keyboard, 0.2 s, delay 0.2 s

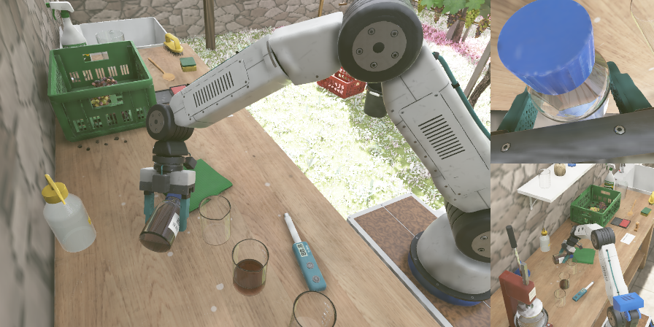R -168 556 453, -5 82 -57, 98 -7 -19, 69. Camera 1486, 1 64 77, 100 -2 0

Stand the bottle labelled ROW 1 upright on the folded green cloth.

> a1 r17 w7 k5 e18 l6 x10
